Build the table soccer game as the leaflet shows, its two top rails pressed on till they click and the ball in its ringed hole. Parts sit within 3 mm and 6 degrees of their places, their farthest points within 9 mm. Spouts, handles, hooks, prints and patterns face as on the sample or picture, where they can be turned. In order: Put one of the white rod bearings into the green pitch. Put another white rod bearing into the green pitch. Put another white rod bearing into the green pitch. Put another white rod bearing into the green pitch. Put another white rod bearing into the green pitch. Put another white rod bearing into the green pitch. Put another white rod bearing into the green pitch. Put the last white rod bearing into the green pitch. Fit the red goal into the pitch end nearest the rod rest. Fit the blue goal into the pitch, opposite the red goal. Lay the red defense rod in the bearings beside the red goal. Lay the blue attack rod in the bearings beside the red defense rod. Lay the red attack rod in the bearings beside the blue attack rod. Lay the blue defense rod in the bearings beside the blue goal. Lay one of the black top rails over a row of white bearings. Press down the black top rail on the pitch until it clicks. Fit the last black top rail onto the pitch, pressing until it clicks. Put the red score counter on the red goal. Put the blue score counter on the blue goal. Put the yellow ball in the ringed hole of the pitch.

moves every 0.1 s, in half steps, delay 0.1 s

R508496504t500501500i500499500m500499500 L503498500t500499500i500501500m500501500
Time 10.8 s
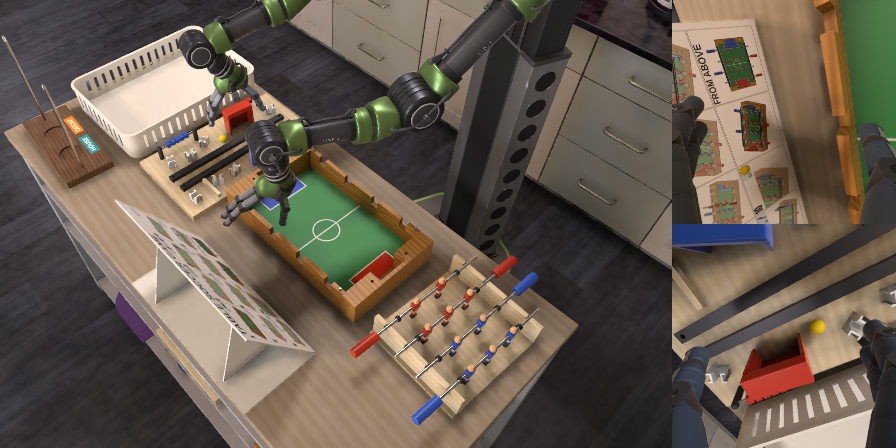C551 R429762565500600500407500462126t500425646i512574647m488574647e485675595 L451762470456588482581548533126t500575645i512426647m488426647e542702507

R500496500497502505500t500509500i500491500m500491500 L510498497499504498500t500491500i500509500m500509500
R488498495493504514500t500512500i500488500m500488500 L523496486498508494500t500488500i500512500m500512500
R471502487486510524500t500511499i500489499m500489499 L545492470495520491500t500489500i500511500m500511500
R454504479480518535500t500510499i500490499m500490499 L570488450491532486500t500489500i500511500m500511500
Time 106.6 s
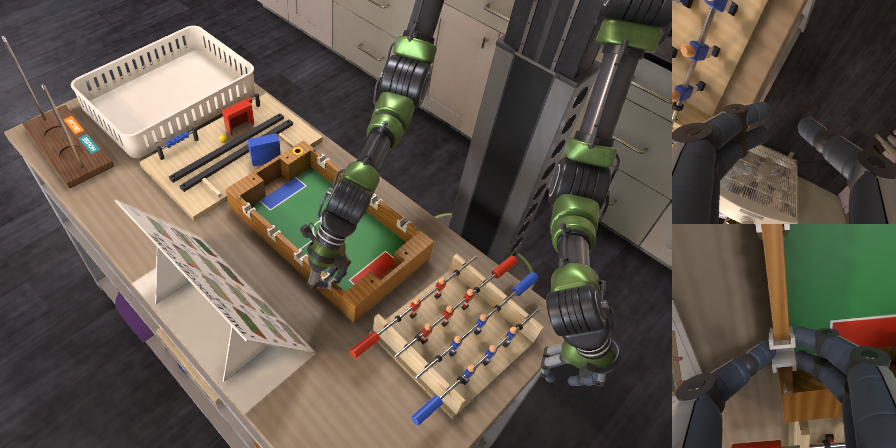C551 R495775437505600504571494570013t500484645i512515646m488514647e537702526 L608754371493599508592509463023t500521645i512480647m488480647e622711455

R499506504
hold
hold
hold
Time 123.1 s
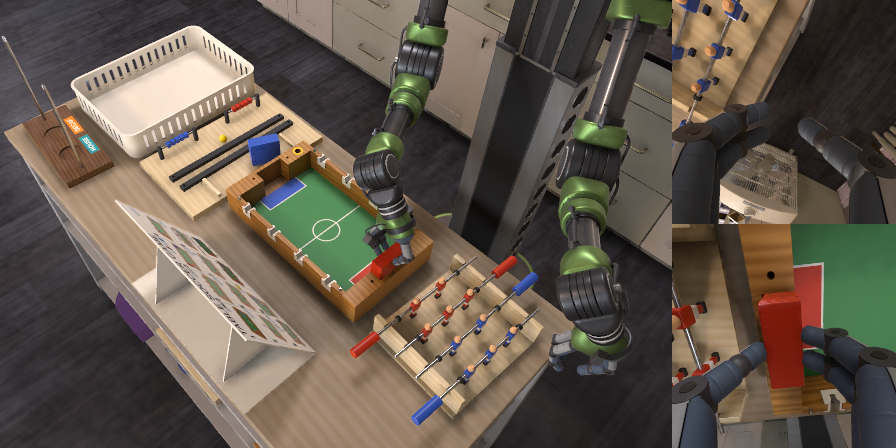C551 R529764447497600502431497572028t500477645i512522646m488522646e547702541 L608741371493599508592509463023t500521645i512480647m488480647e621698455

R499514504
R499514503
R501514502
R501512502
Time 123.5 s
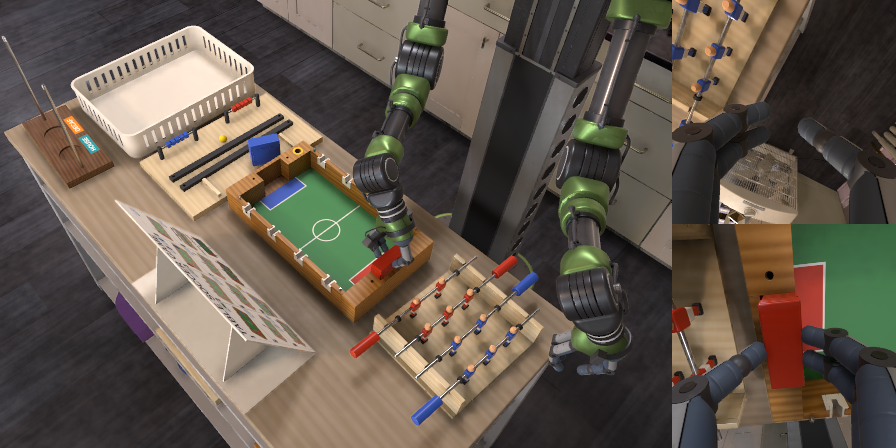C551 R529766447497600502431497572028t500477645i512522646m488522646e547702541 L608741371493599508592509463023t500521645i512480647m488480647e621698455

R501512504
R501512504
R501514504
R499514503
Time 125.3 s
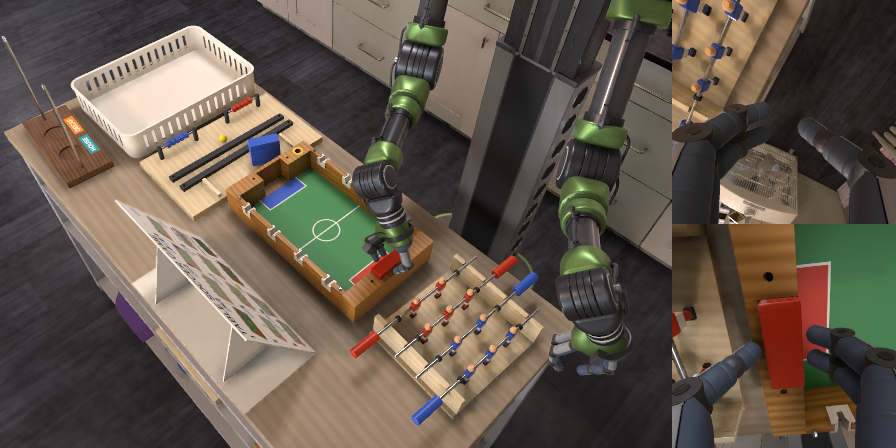C551 R529771447497600502431497573041t500470645i512529647m488529646e546702541 L608741371493599508592509463023t500521645i512480647m488480647e621698455

hold
R501494502
R501484504
R498468507
R494450513
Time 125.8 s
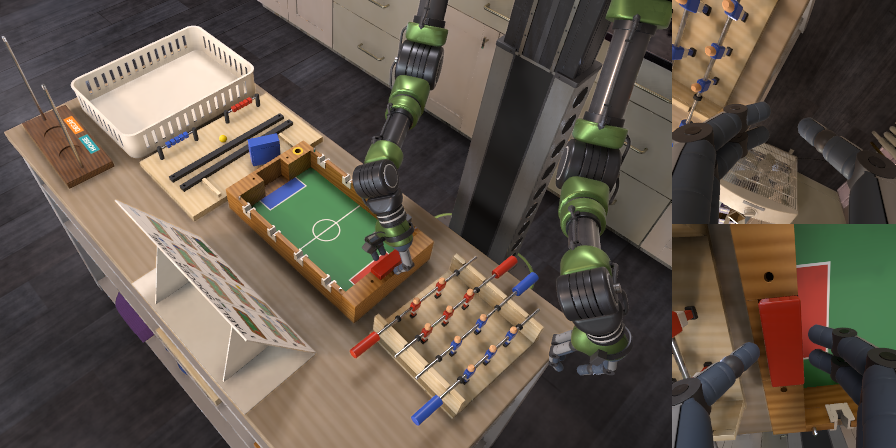C551 R529769448497600502431497572041t500470645i512529647m488529646e547702541 L608741371493599508592509463023t500521645i512480647m488480647e621698455

R480446528
R460452551500502500500
R438468579500504500500
R419482600500506500500
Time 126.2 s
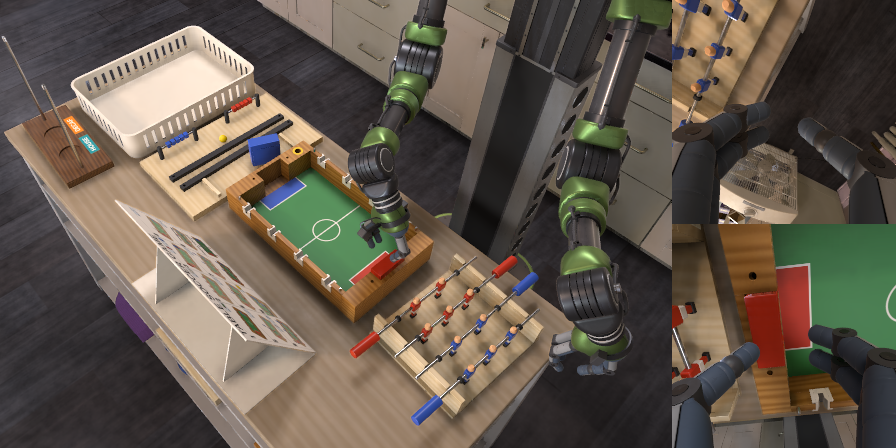C551 R524761454497600502432497573041t500470645i512529647m488529646e546705547 L608741371493599508592509463023t500521645i512480647m488480647e621698455

R409492614500508500500
R404498620500510500500
R403500622502512499500
R404500624502512499500
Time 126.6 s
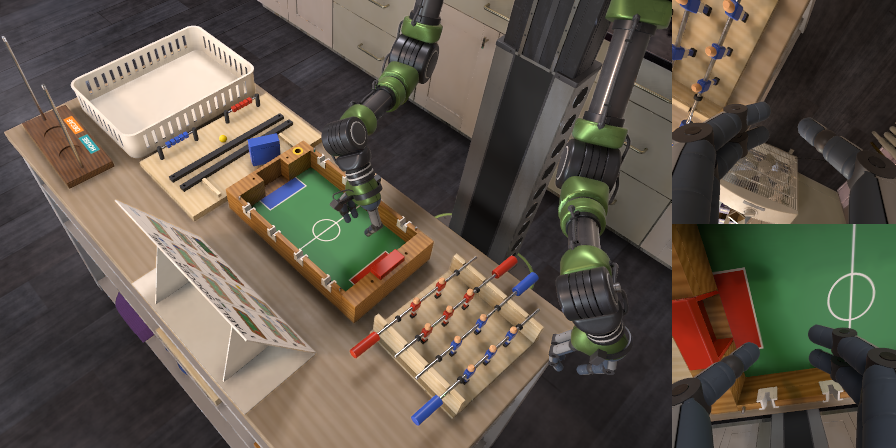C551 R509760472498600501436497577041t500470645i512529647m488529646e545709558 L607741371493599508592509463023t500521645i512480647m488480647e621698455

R404500624503514501500
R404500624503516501500
R403500622501516502500
R401500623500518500500
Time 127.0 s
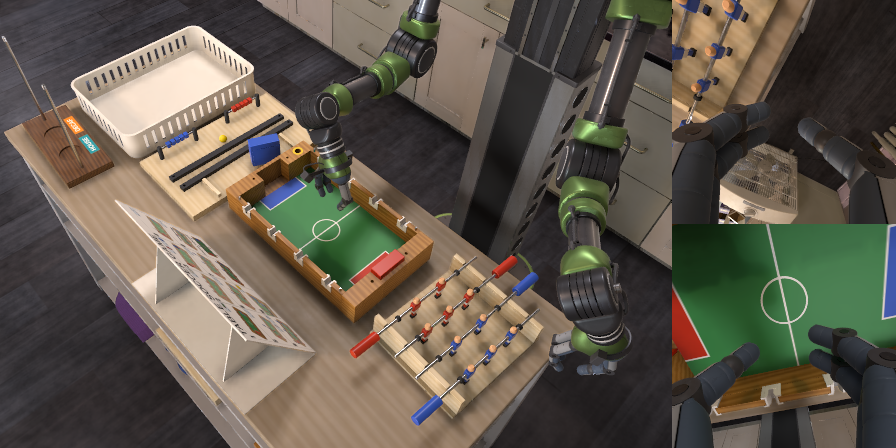C551 R493760492498600502442497582041t500470645i512529647m488529646e544711567 L608741371493599508592509463023t500521645i512480647m488480647e622698455

R401500623500518500500
R403500622502518499500
R403500622503518501500
R403500622503520501500
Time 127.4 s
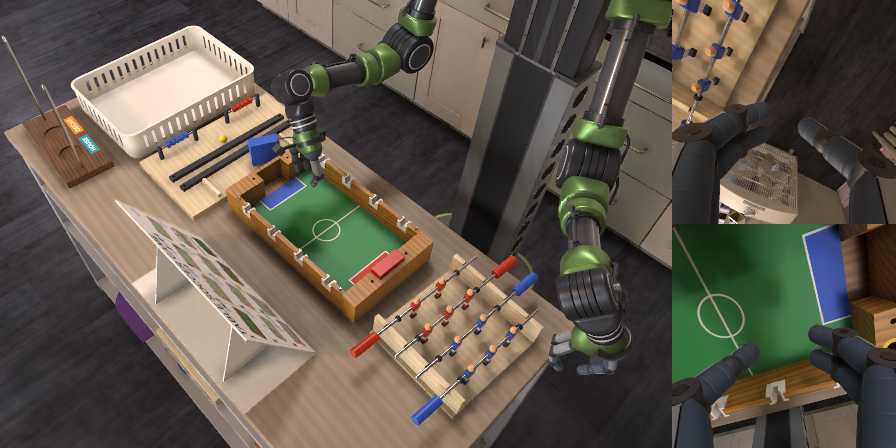C551 R477761511498600502451497587041t500470645i512529647m488529646e542711572 L607741371493599508592509463023t500521645i512480647m488480647e621698455

R403500622503520501500
R403500622501520502500
R405500622501518502500
R408500616501516502500
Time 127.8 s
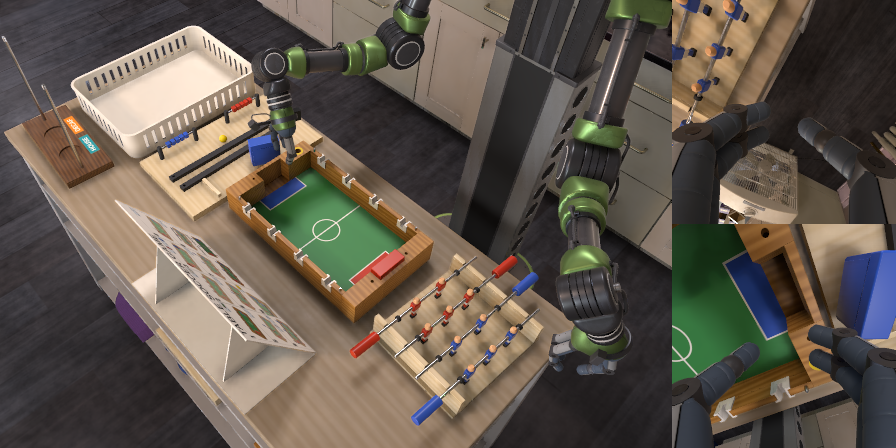C551 R461761531498600502461497592041t500470645i512529647m488529646e536710576 L607741371493599508592509463023t500521645i512480647m488480647e621698455

R420500602502514499500
R439498579502510499500
R460498553
hold
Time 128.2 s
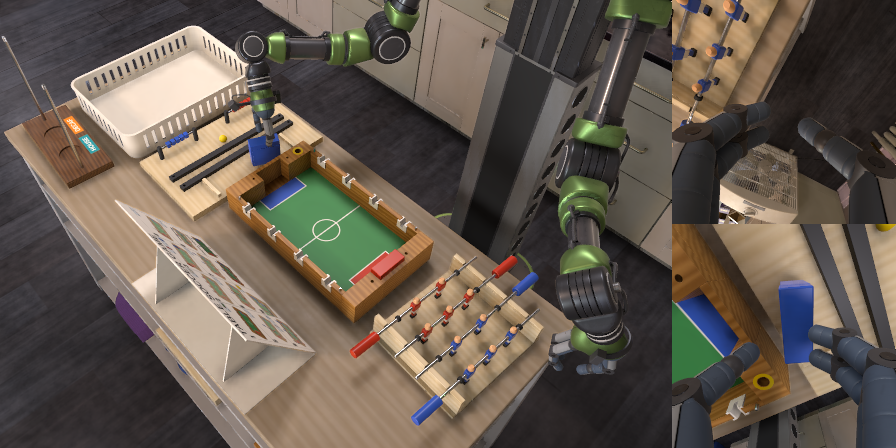C551 R450761545499600503467497594041t500470645i512529647m488529646e529708578 L607741372494600508592509463023t500521645i512480647m488480647e621698455

R494498513
hold
hold
hold
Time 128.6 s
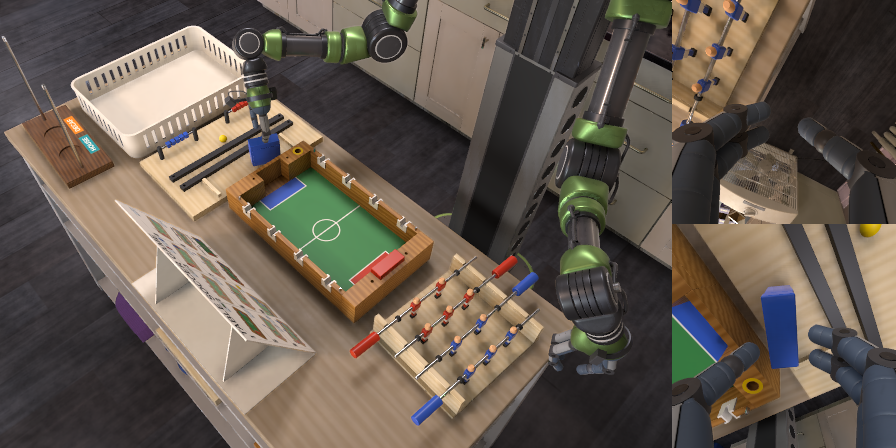C551 R449761546499600503467496594041t500470645i512529647m488529646e528708578 L607741371494600508592509463023t500521645i512480647m488480647e621698455

hold
hold
R502500499
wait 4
R503506501500502500500
R503514501
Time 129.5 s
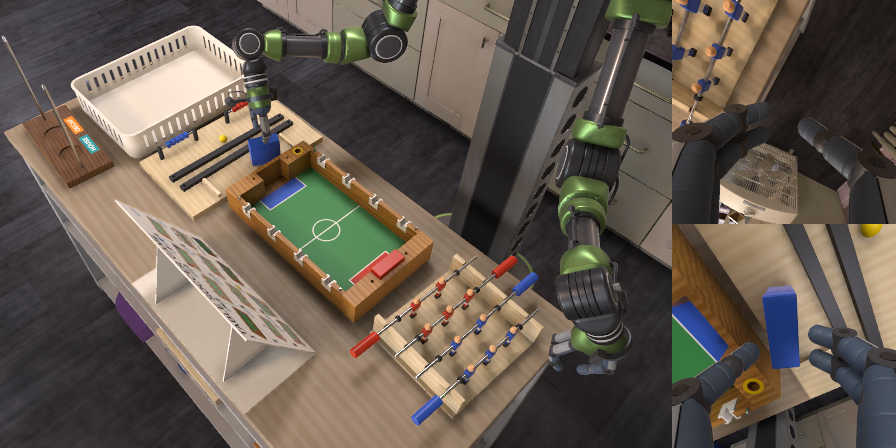C551 R449761546499600503467496594041t500470645i512529647m488529646e528708578 L607741371494600508592509463023t500521645i512480647m488480647e621698455

R503526503
R501536504
R501536504
R501528502
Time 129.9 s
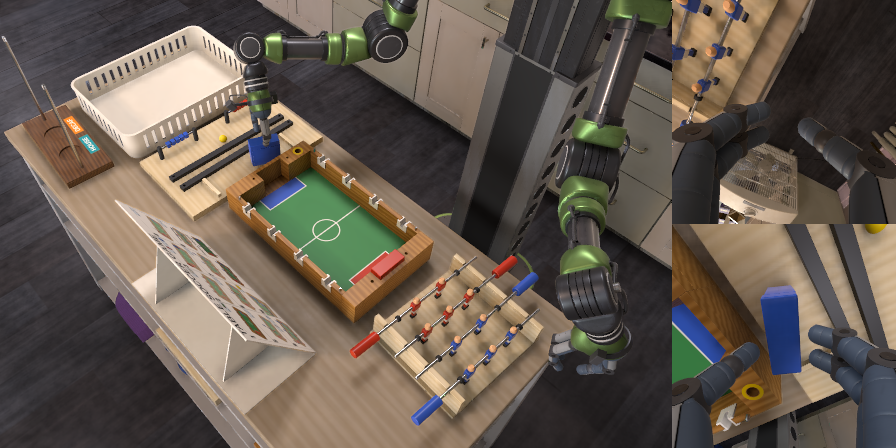C551 R449765546499600504468496595041t500470645i512529647m488529646e529708578 L607741371494600508592509463023t500521645i512480647m488480647e621698455

R501516502
hold
R503502501
hold
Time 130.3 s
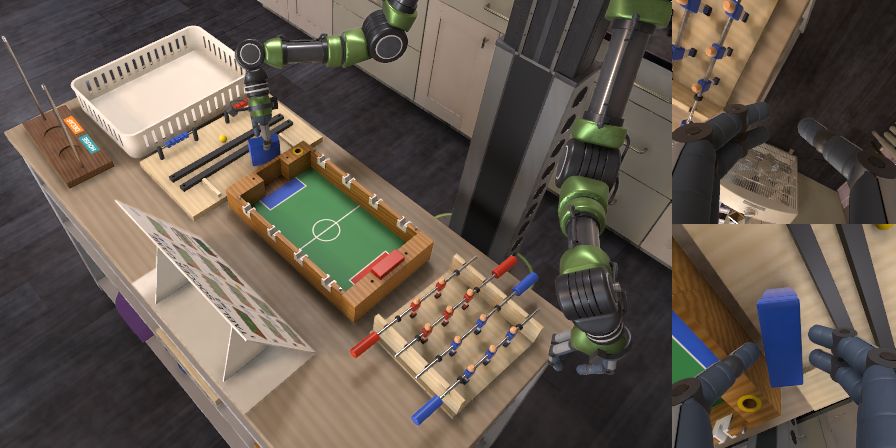C551 R449768546499600504468496595041t500470645i512529647m488529646e528708578 L607741371494600508592509463023t500521645i512480647m488480647e621698455

hold
hold
Rt500504500i500495500m500495500
hold
Rt500504500i500495500
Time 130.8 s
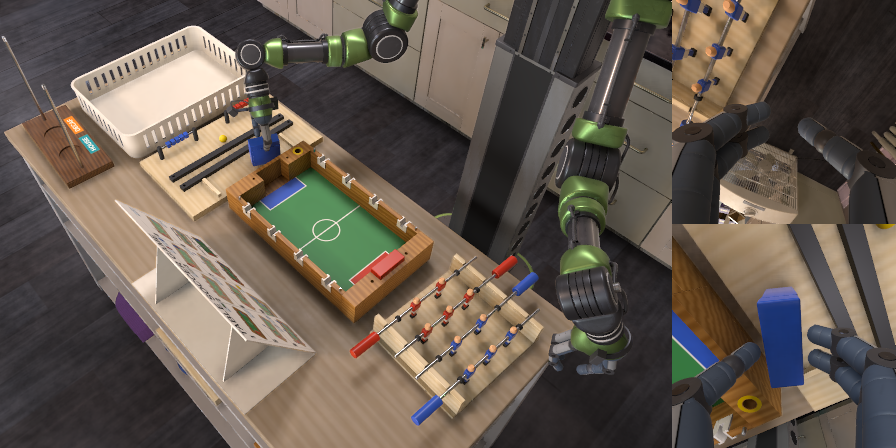C551 R449769546499600504468496595036t500473645i512526647m488526646e529708578 L607741371494600508592509463023t500521645i512480647m488480647e621698455

Rt500504500i500495500m500495500
Rt500504500i500495500
Rt500504500i500495500m500495500
Rt500501500i500499500m500499500
Rt500504499i500497499m500497499
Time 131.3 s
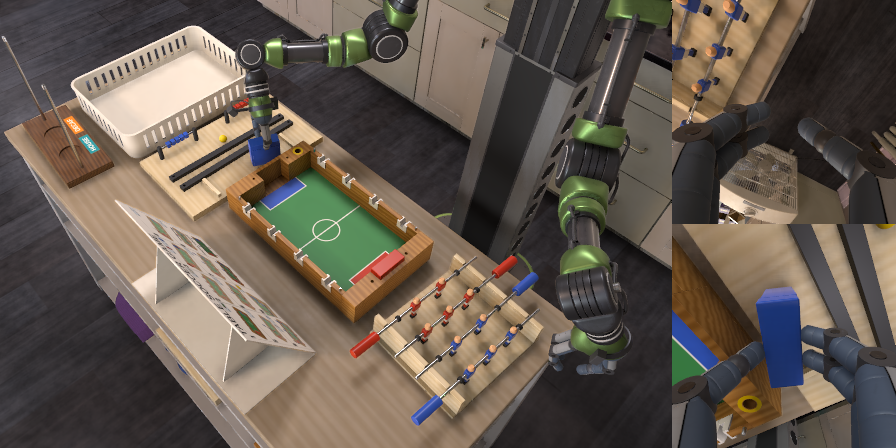C551 R449768546499600504468496595029t500476646i512522647m488522647e529708578 L607741371494600508592509463023t500521645i512480647m488480647e621698455

Rt500508497i500494498m500495498
Rt500509497m500494498
R500492500i500493498m500493498
R497482499499498503500
R490458495496488508500
